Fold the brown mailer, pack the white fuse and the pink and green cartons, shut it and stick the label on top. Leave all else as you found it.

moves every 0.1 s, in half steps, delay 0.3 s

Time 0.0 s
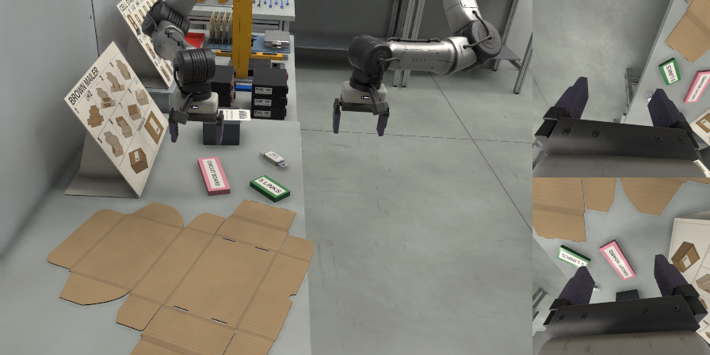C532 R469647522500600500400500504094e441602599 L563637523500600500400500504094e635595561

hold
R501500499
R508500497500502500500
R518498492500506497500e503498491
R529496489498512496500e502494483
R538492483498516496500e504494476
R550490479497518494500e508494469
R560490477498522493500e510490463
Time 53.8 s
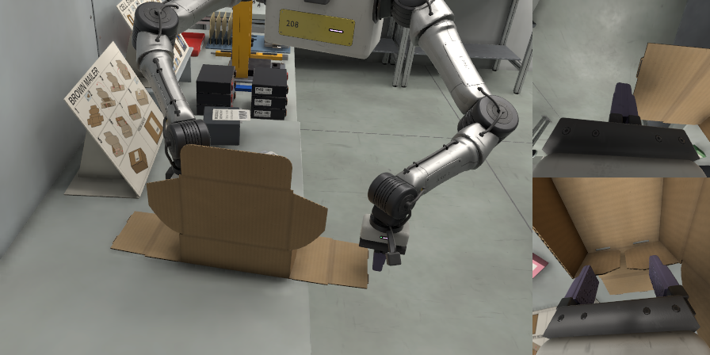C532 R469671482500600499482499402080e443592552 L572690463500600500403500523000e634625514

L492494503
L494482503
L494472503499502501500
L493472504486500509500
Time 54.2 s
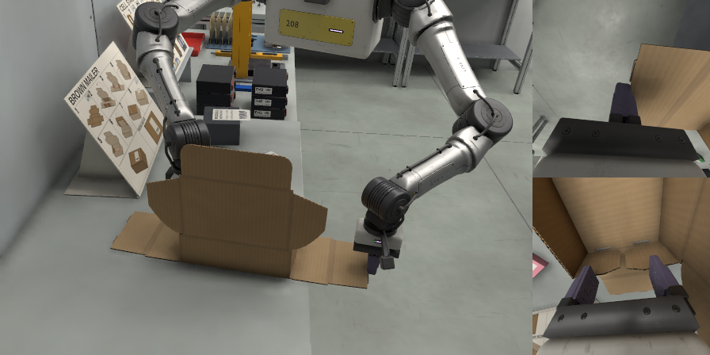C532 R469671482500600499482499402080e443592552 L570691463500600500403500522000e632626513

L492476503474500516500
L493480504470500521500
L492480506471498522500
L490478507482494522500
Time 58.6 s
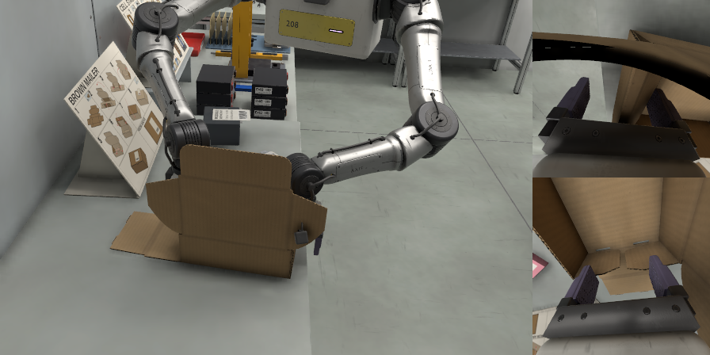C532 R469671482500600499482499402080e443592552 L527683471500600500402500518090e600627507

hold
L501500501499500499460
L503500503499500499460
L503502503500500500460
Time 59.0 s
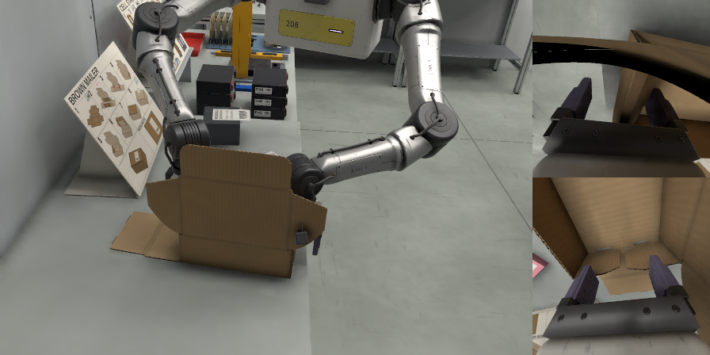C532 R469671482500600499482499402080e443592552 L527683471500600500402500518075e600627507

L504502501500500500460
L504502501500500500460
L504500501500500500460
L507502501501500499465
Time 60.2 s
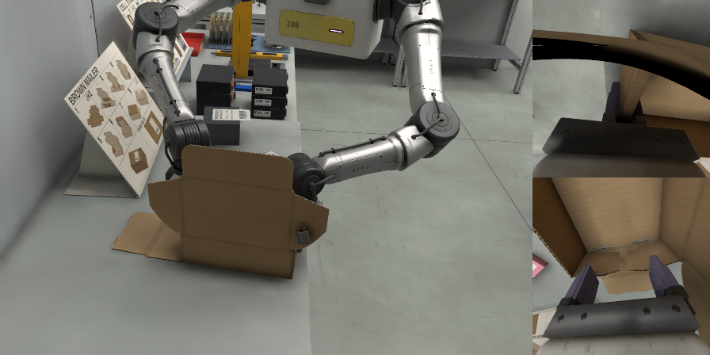C532 R469671482500600499482499402079e443592552 L528683471500600500402500518009e600626507

L497540506500500500507
L497538506
L497526509501500501510
L497526509500500500505
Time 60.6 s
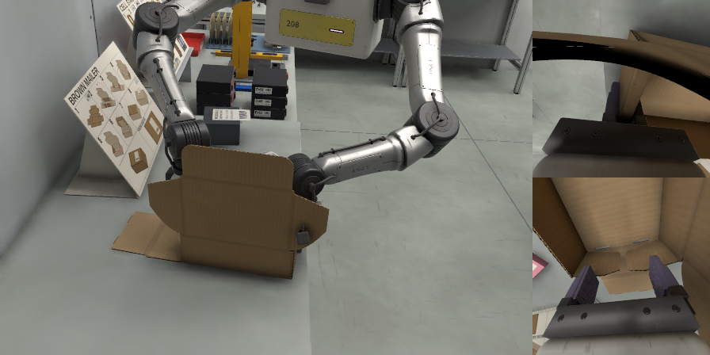C532 R469671482500600499482499402079e443592552 L527685470501600500402501518010e599627508

hold
hold
R499512510501500501497 L500526508
R483488515 Le493502502
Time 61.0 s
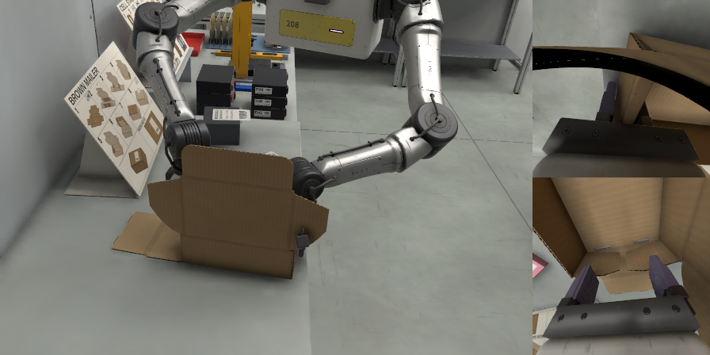C532 R469671482500600499482499402079e443592552 L527685470500600499402500518020e599627508

R465462522501506499500 L500526508
R443460523500528500497
R431482520500552500500 L499524507501500499497
R428504518500564500497e468496525 L500514508
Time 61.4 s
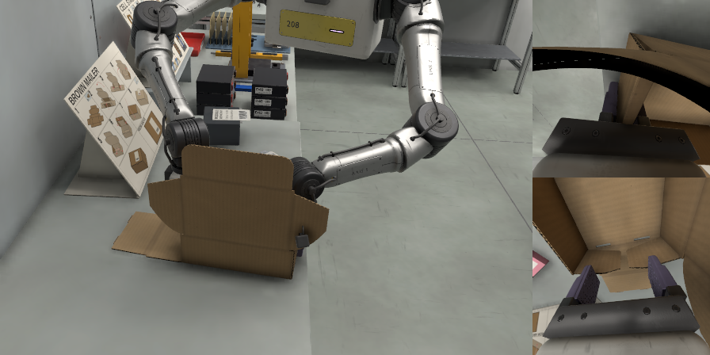C532 R466667483500600500480500402076e439589554 L527685470500600499402500518014e599627507

R426510518500568500500e471498525 L500502508501500499497
R425510515500566500497e477498519 L500500508
R427512516500566500500
R428510512500566500497
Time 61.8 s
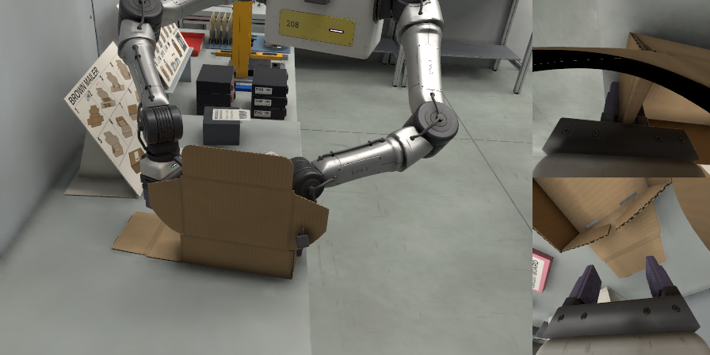C532 R451666487500600500441499419070e432587559 L527685471500600499402500518009e600627507

R427512514500566500500
R428516512500566500497
R432524511500566500500
R449542504500564500497
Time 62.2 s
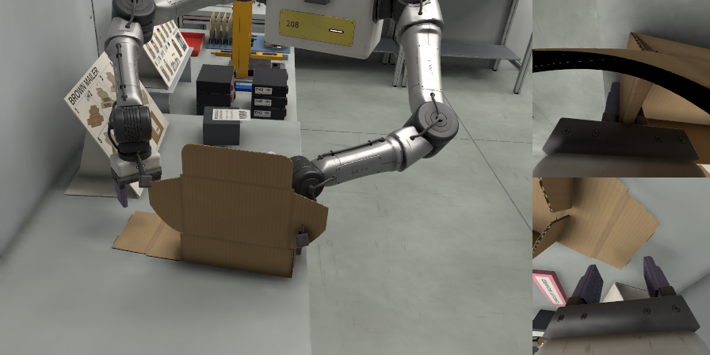C532 R436668490500600500410500455064e427589564 L527685471500600500402500518009e600627507

R466556498500560500500e521536489
R486558495500544500497e529536481
R496546493499524501500
R498528496499510501497
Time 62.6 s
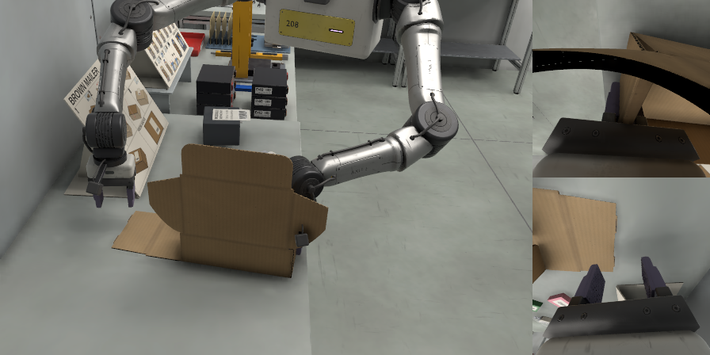C532 R425676491500600501400500501058e428595564 L527685471500600500402500518009e600627507

hold
R499500499500500500497
hold
R501500499500500500497
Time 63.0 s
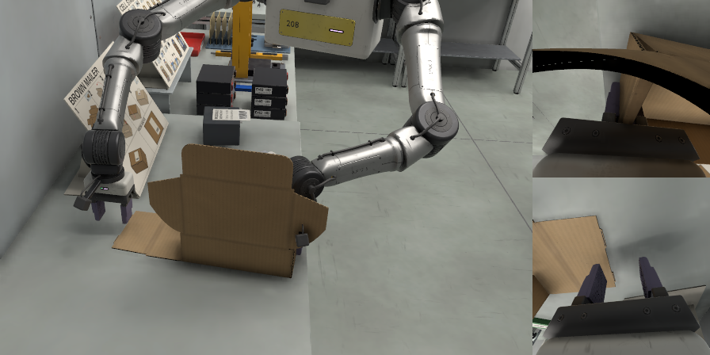C532 R424682490500600500401500513052e431599562 L527685471500600500402500518009e600627507

hold
R501502501500500500497
L499500499
R500500500500498500497 L497502497
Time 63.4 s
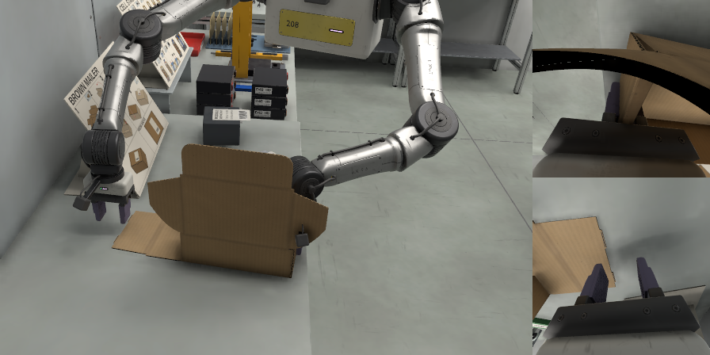C532 R424682490500600500401500513046e432599562 L527685471500600500402500518009e600627507

hold
R499500499500500500497
hold
R501500501500500500497
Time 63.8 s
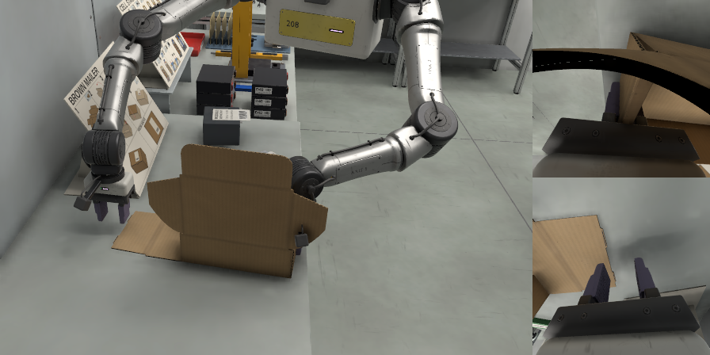C532 R424682490500600500401500512040e432599562 L527685471500600500402500518009e599627507

R501500501
R499500501500500500497
hold
R500500500500500500497
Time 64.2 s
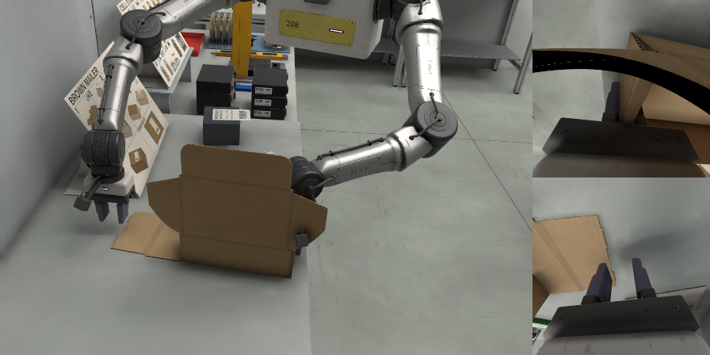C532 R424682490500600500401500512034e431599562 L527685471500600500402500518009e599627507

hold
R500500500500500500497
hold
R500500500500500500497
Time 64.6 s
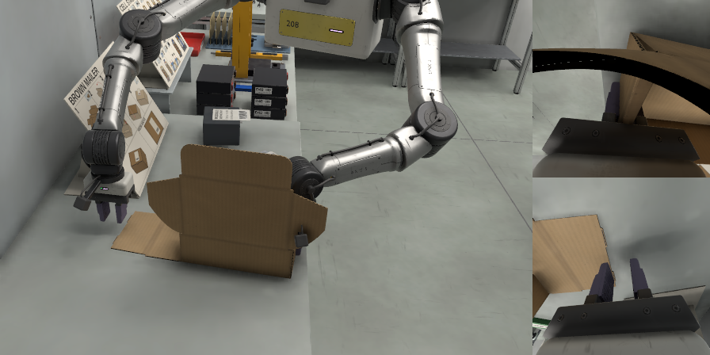C532 R424682490500600500401500512028e431599562 L527685471500600500402500518009e599627507

hold
R500500500500500500497
hold
R500500500500500500497
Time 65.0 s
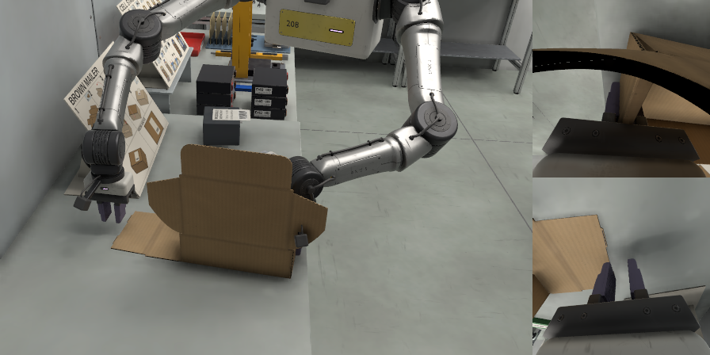C532 R424682490500600500401500512022e431599562 L527685471500600500402500518009e599627507

hold
R500500500500500500497
hold
R500500500500500500497
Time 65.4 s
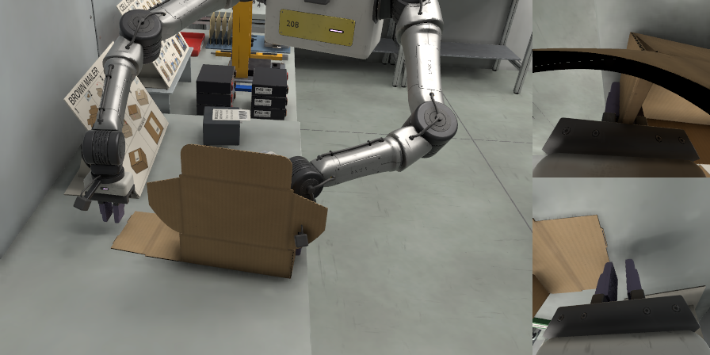C532 R424682490500600500401500512016e431599562 L527685471500600500402500518009e599627507

hold
R499500501500500500497
hold
R500502500500500500495
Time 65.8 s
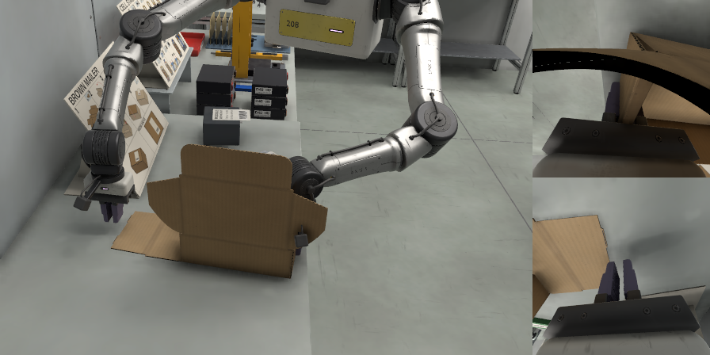C532 R424682490500600500401500512010e432599562 L527685471500600500402500518009e599627507

R501508499
R500516497
R500522500
R501526501
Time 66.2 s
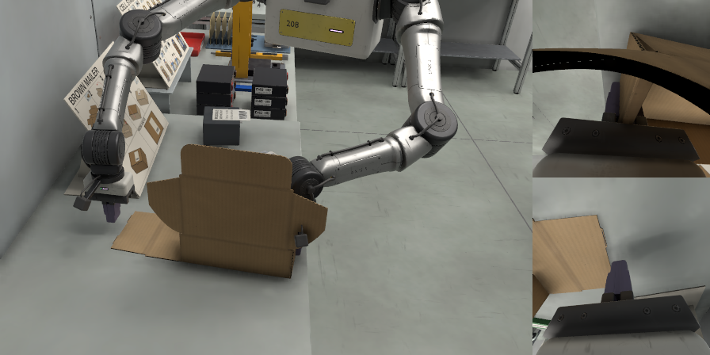C532 R424683490500600500401500512000e432600562 L527685471500600500402500518009e599627507

R503528500
R506526497
R516516498
R523506496
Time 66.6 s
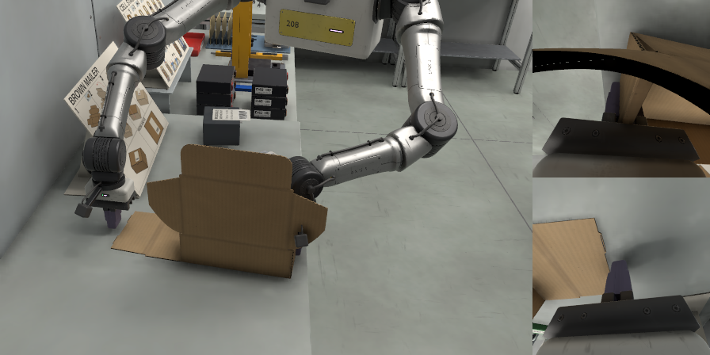C532 R424688490500600500401500512000e435604561 L527685471500600500402500518009e599627507

R520502497
R510500498
R510488498
R510476498496498499500
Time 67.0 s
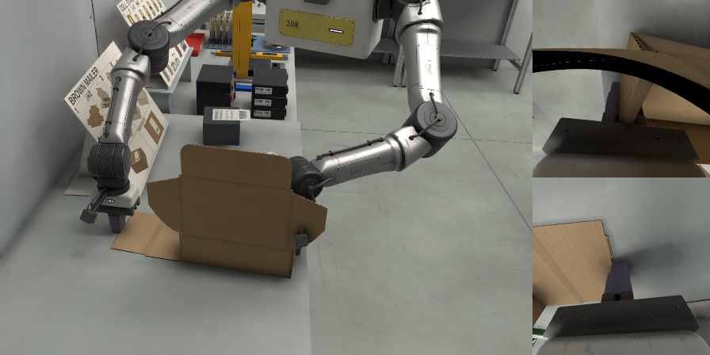C532 R427690489499600500401499513000e436605561 L527685471500600500402500518009e599627507

R507472498484500496500
R507476498471500492500e443468540
R508478500464500491500
R510478501464502491500
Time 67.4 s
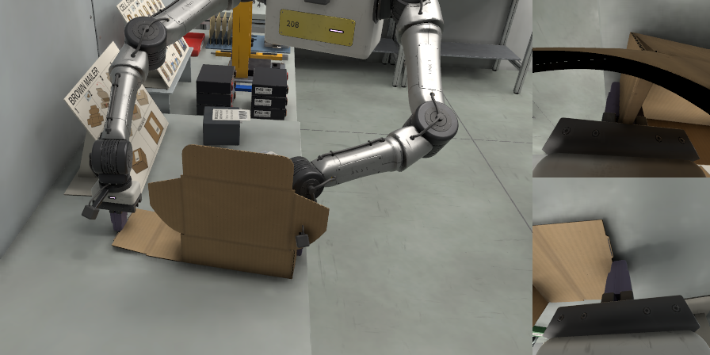C532 R428686489500600496401500513000e432602563 L528685471501600500402501518009e599627507

R511478500475506485500
R514476500488510478500
R514474500496512475500
R514474500499512475500
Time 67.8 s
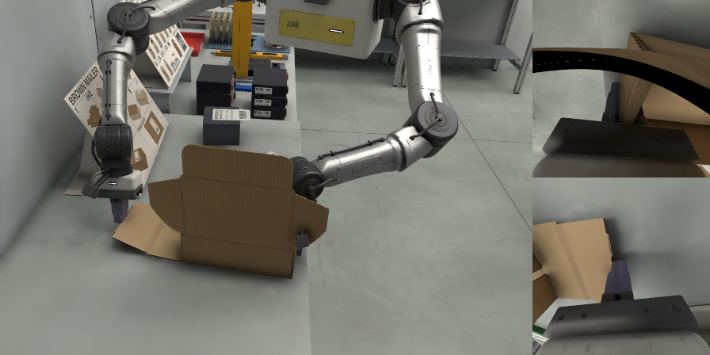C532 R429682489505597474401508513000e423597570 L527685471500600500402501518009e599626507

R516476498498508473500
R520478497496504469500
R521478498495500468500
R524478498495498470500
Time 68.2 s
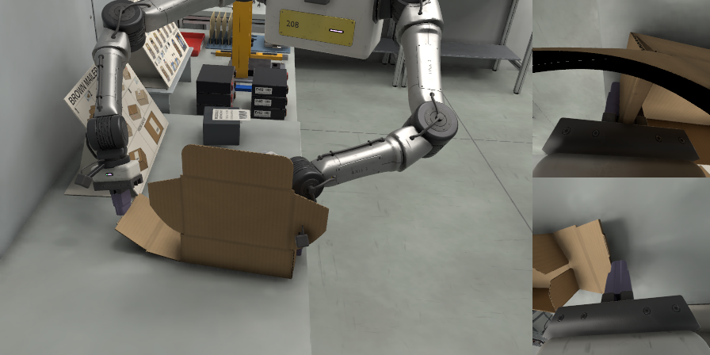C532 R432676488521593470406528521000e419597576 L527685471500600500402501518009e599626507

R535472495494494480500
R548464493497490494500e498480493
R549464491507490510500
R542470493519490518500
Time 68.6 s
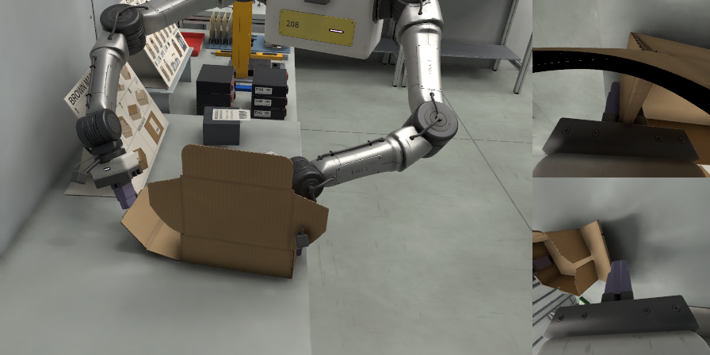C532 R437671487539586467413546519000e417600579 L527685471500600500402501518009e599626507

R539478493526490522500
R537482493528492526540
R537480493526494528540
R537478493525496529540
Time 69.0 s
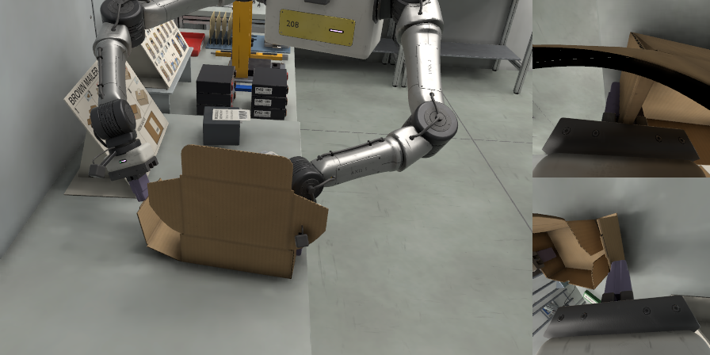C532 R446664486532592479408535516000e421592572 L527685471500600500402500518009e599626507

R539476493521498530540e549456448
R544478492514500532540
R546482492508500524540
R551486493505500515540
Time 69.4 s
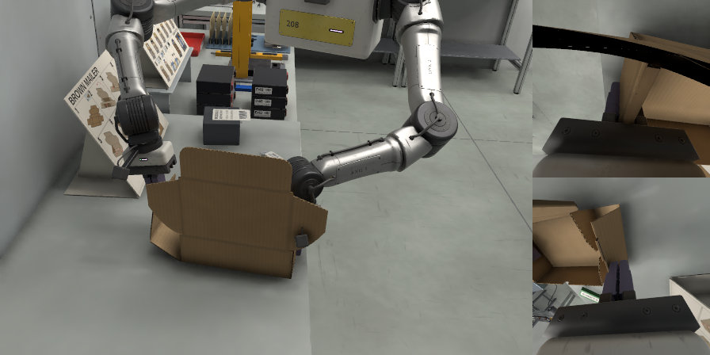C532 R454660484512599496402513517011e430584560 L527685471500600500402500518009e599627507

R551492493502500507540
R549500491500500503540
R539512493500500500540
R528524496500500500534
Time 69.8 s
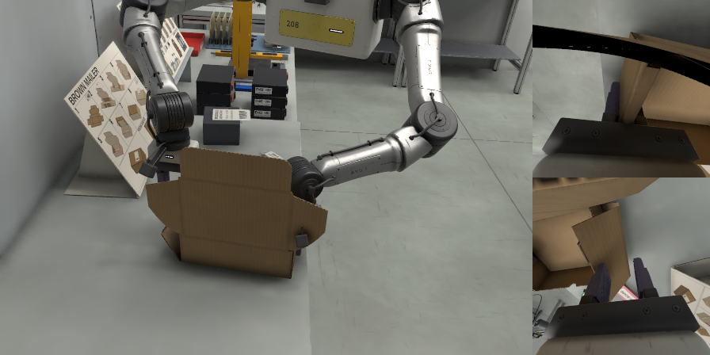C532 R464656483500600500402500517047e438580554 L527685471500600500402500518009e599627507

R517534497
R508540500
R504542501e513522495
R500546503e514524494
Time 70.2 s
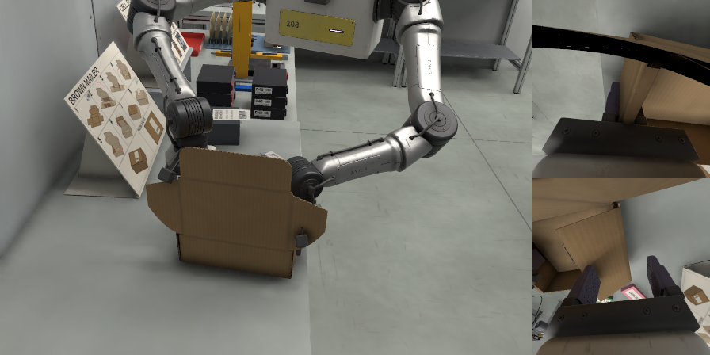C532 R471660481500600499402500517079e441582552 L527685471500600500402500518009e599627507

R497548503e513530495
R493548502e513532495
R486546503e508528500
R483544503
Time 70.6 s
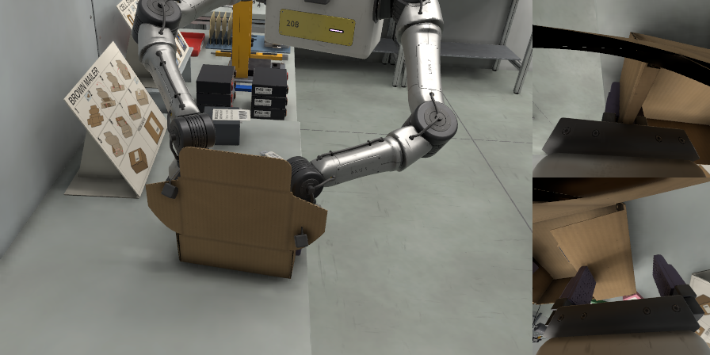C532 R472670481500600499402500518090e444589550 L527685471500600500402500518009e599626507

R489550503
R499552501
R504536501
hold
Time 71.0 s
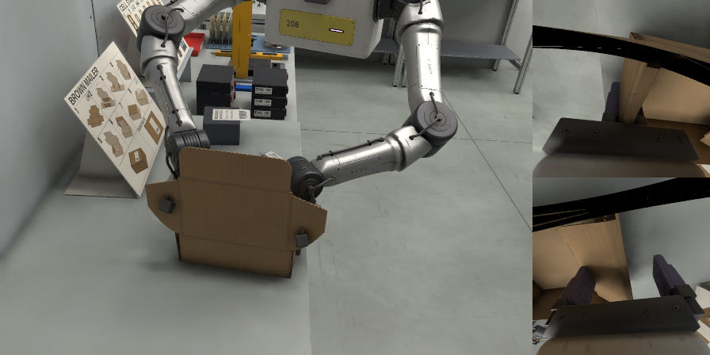C532 R469679482500600500402500517090e446595551 L527685471500600500402500518009e599626507

hold
R497500500500500500460
R499500501500500500460
R499500501500500500460
hold
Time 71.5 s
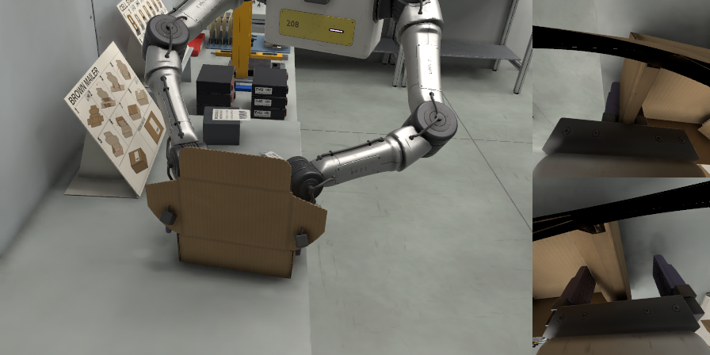C532 R470684482500600500402500517090e448598550 L527685471500600500402500518009e599626507

R497500500501500501460
R497500500501500501460
R500500500500500500460
R500500500500500500460
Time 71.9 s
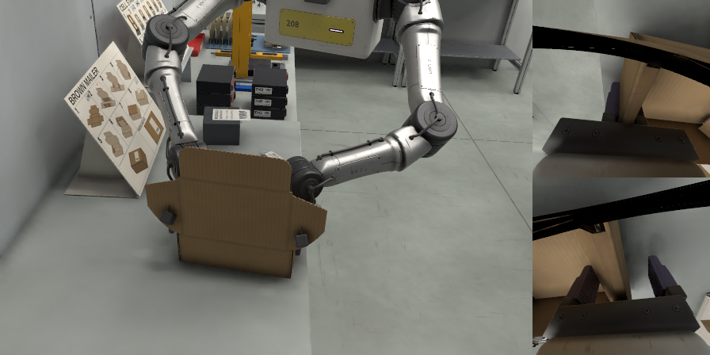C532 R470684482500600500402500517068e448598550 L527685471500600500402500518009e599626507

R499500501500500500460
R499500501500500500464
hold
R493502502
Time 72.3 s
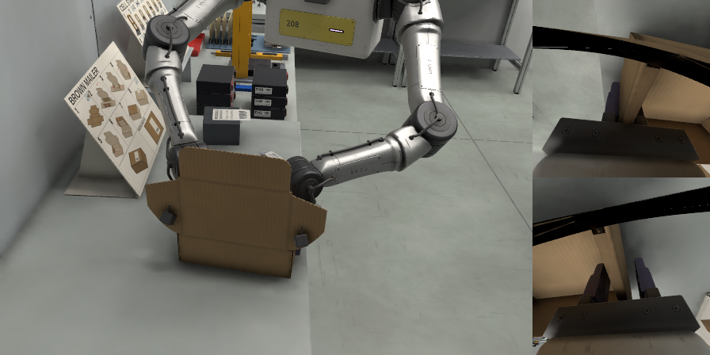C532 R470684481500600500402500517032e449598550 L527685471500600500402500518009e599626507

hold
hold
hold
R505506521499504501497 L500502514500504500500
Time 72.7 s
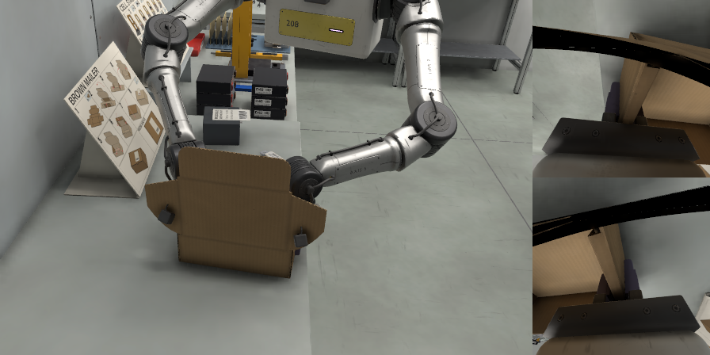C532 R469683482501600500402501518009e448598551 L527685471500600500402500518009e599626507

R504506542500508500500 L498502528500508500500
R502506557500510500500e457478520 L494502538501510499500
R500506558500510500500 L493500540500510500500
R500506555500510500500 L493500537500510500500
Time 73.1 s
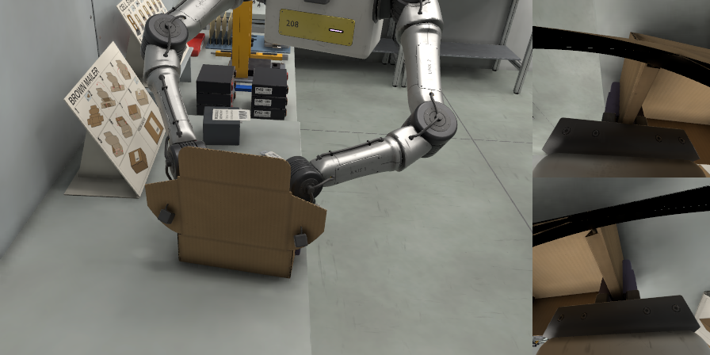C532 R469683484500600500402500519009e444597552 L527685472500600500402500519009e600627508

R502508557500510500507 L494500536500510500500
R500508555500510500500 L494500536500510500500
R500508552500510500500 L495500534500510500500
R501518537500506500507 L498500523
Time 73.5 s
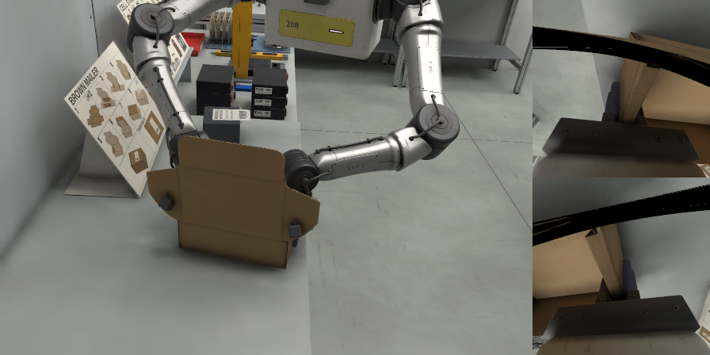C532 R469683495500600500403500526009e436592557 L525685480500600500403500526009e601629509

R502526516
R502532507501502499507
R502532507 L500502503
R502528507e508512497
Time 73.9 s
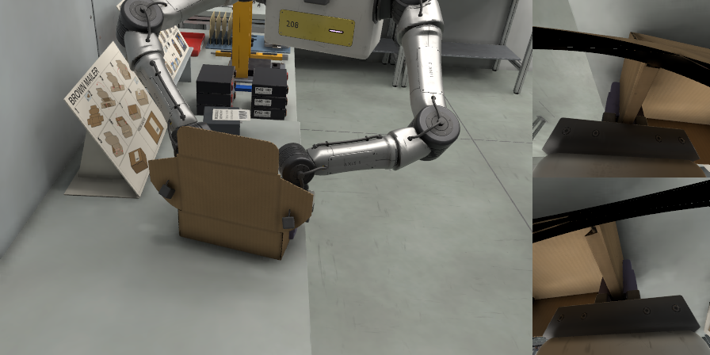C532 R469684503500600499405500530009e432592560 L524685485500600500405500530009e602630509

R502526507501502501510
R502526507501502501505
L500500503500502500526
L500498503
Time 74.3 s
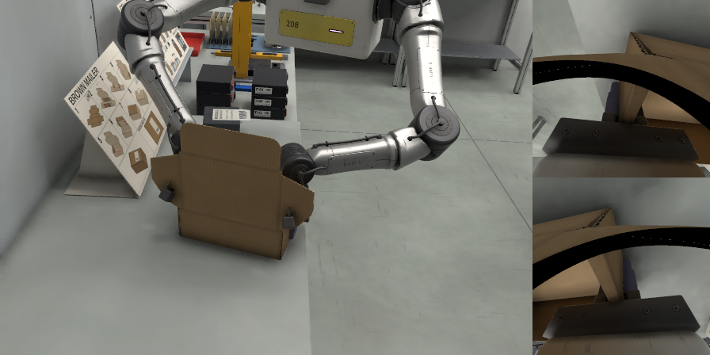C532 R469685503500600499405501530009e433592560 L524685485500600500405500530009e602629509

R500526508
L500498503
hold
hold
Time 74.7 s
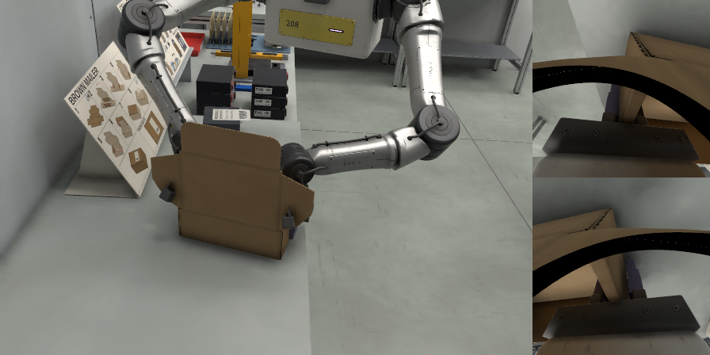C532 R469685503500600499405500530014e433592559 L524685485500600500405500531016e602629509

R502526507500502500521
R502518507
R502510507
R503504508 L503500503
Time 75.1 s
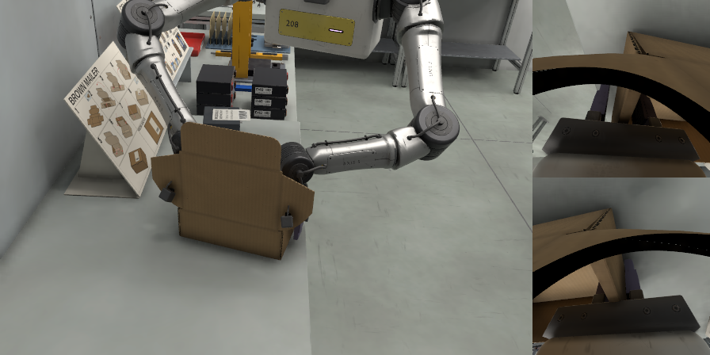C532 R469685503500600499405500530014e433592559 L524685485500600500405500531035e602629509

R502498507
R502498504
R501498501
hold
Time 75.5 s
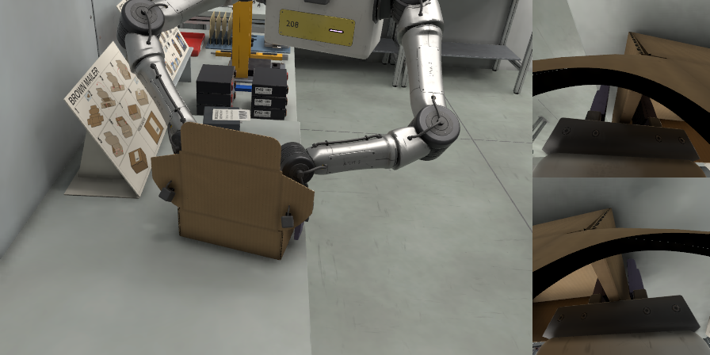C532 R469685503500600500405500531030e432592560 L524685485500600500405500531035e602629509

hold
hold
hold
R500496500 L500496500
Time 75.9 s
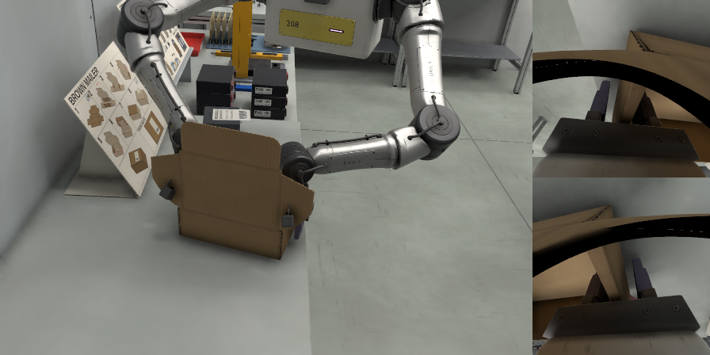C532 R469685504500600499405500531035e432591560 L524685485500600500405500531035e602629509

R500484500e501482499 L500484500e500480497
R500468500e503464497 L500468500e500462497
R500452497e501454499 L500454497e501454499
R500446497e497452500 L501446499e501454499
R500450500e499454501 L500448500e501454499
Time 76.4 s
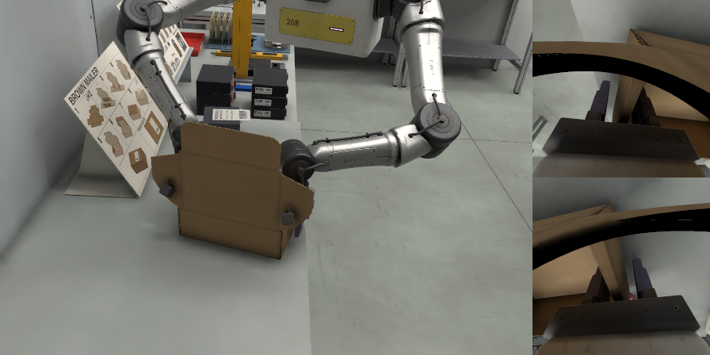C532 R469681504500600499405500531035e432587560 L524681485500600500405500531035e602625509

R500454500e500456500 L500454500e500456500
R499460501e500458500 L500460500e499458501
R500462500e501460499 L500464500e499458501
R500472500e504466498 L500472500e497462503
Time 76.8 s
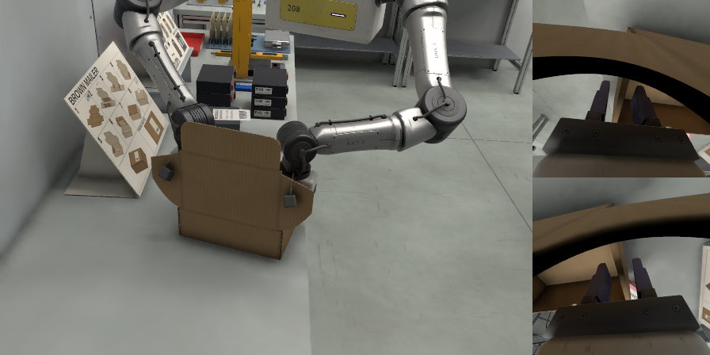C532 R469670503500600499405500531035e432578560 L524670485500600500405500531035e602616508

Le499480501
R501498501
hold
hold
